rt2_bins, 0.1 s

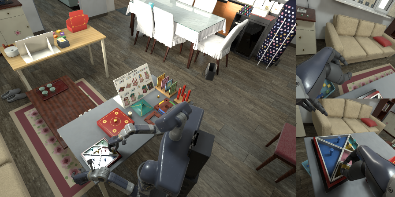R 437 52 58, -7 32 -95, 93 37 6, 2, tips 16 36 124, 16 60 125, 7 45 63, -10 43 56, -22 42 50. L 550 302 111, 72 -33 -61, -41 -91 1, 13, tips 15 -27 124, 15 -67 126, 7 -44 74, -10 -40 66, -21 -39 59. Base. Camera -6 542 1315, 25 -64 -73, -91 -42 5

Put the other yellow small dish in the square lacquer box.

0 128 127 128 128 128 128 255 128 128 128 128 128 128 128 128 128 128 128 128 128 128 128 128 128 128 128 128 128 222 128 128 128 128 128 128 128 128 128 128 128 128 128 128 128 128 128 128
